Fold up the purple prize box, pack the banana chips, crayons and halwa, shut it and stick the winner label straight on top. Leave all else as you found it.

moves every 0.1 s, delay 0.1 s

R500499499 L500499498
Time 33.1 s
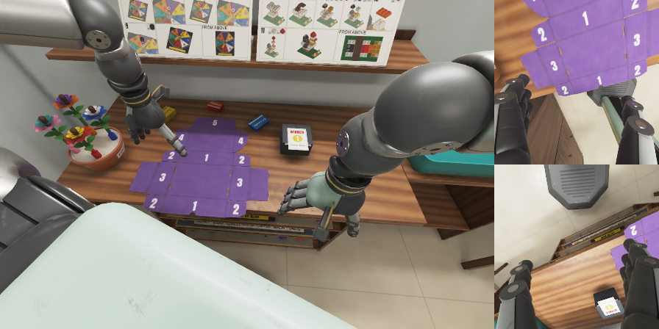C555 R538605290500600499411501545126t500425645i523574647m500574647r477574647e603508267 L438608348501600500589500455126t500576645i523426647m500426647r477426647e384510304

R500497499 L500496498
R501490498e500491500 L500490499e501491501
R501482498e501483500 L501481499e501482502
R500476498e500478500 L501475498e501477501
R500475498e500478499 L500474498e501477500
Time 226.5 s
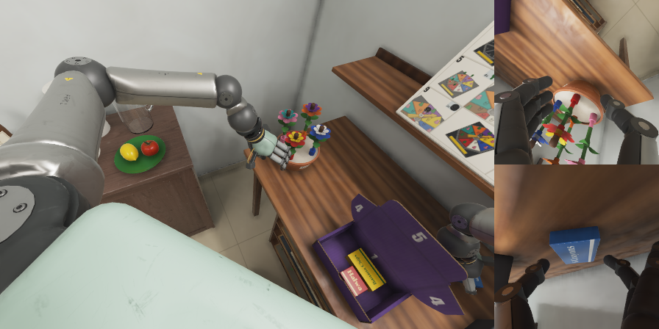C555 R669676271563574479534498594079t500450645i523601631m500547647r477602629e632565240 L523640357545589509422534552069t500544645i523458646m500458647r477458647e418559343

R502509498e498510499
hold
hold
hold
Rt500502500m500499500
Rt500505500m500495500
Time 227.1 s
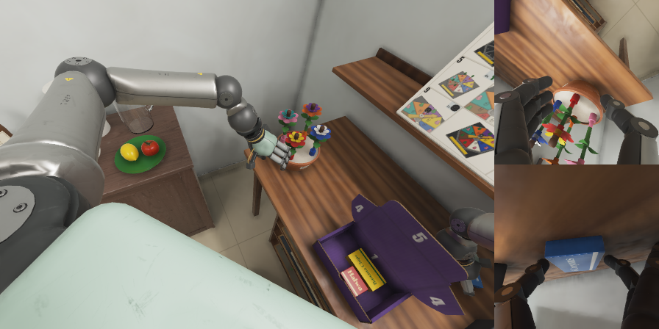C555 R671680270563574478534499594080t500450645i523602630m500548647r477603629e632569239 L523640357545589509422534552069t500544645i523458646m500458647r477458647e418559342

hold
Rm500495500
R500501499m500495500
Rt500505500m500495500
Rm500495500
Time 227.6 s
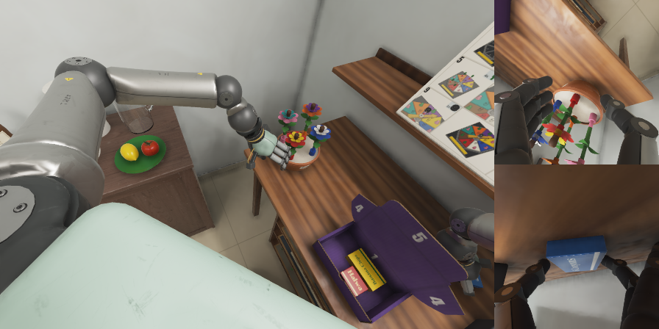C555 R671680270563574478534499594072t500452645i523602630m500541647r477603629e632569239 L523640357545589509422534552069t500544645i523458646m500458647r477458647e418559343

Rt500505500m500495500
Rt500505500m500495500
Rt500506500m500495500
Rm500495500
Rm500495500
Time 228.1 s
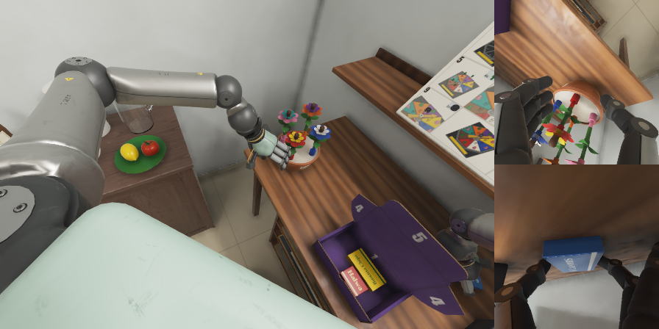C555 R671680270563574478534499594064t500453645i523602630m500535647r477603629e632569239 L523640357545589509422534552069t500544645i523458646m500458647r477458647e418559343

Rt500506501m500495500
Rm500495500
Rm500494500
Rt500505500m500494500
Rm500494500
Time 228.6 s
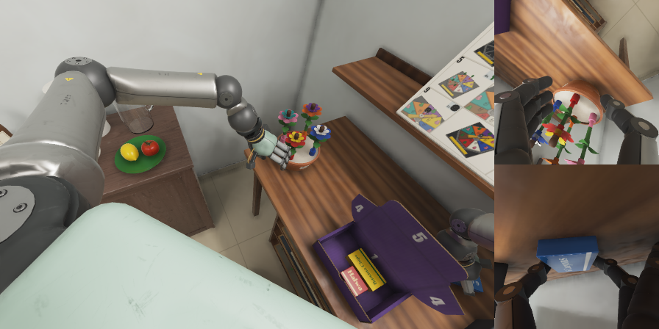C555 R671680270563574478534499594056t500454645i523602630m500528647r477603629e633569239 L523640357545589509422534552069t500544645i523458646m500458647r477458647e419559343

Rm500494500
Rt500503500m500496499
Rt500508500i500499501m500489497r500496503
Rt500514499i500495504m500483494r500494505
Rt500516498i500492506m500481493r500494505
Ri500493506r500494505
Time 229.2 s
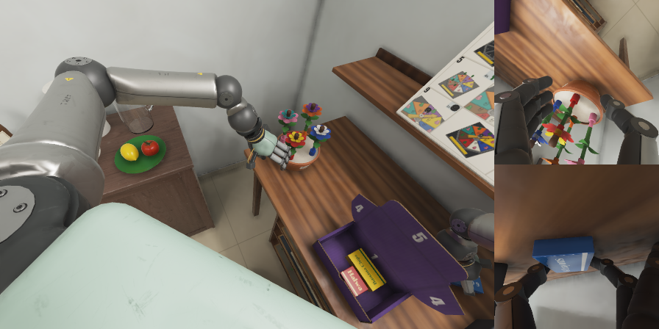C555 R671680270563574478534499594051t500454645i523600631m500523647r477600631e632569239 L523640357545589509422534552069t500544645i523458646m500458647r477458647e418559343

Ri500494505r500494505
Rt500516499i500494505r500493505
Rr500493504
Ri500493505r500493504
R498500500r500493504 L497500500501500499500
